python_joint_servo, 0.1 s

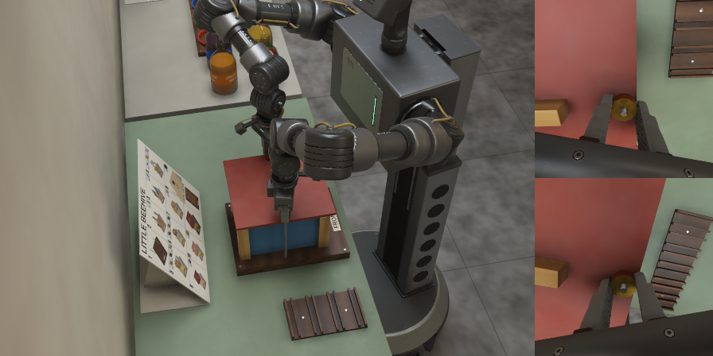R joints 113 9 -108 131 -64 8 17, 365 -81 991, -1 0 -100, 22 -98 0, 28. L joints 118 16 -121 126 -57 10 -12, 414 138 990, 0 0 -100, 46 89 0, 28. Torso joints 748. Base. Camera 868 1213 2382, -24 -64 -73, -92 38 -3
right.servo_j([1.964, 0.161, -1.890, 2.283, -1.124, 0.138, 0.299])
right.gripper.move(0.028)
left.servo_j([2.065, 0.287, -2.108, 2.207, -0.994, 0.170, -0.213])
left.gripper.move(0.028)
torso.move(0.748)
base.move(0.000, 0.000, 0.000)

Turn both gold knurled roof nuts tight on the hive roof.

right.servo_j([1.960, 0.160, -1.881, 2.285, -1.140, 0.136, 0.783])
right.gripper.move(0.000)
left.servo_j([2.067, 0.281, -2.113, 2.205, -0.988, 0.169, -0.680])
left.gripper.move(0.000)
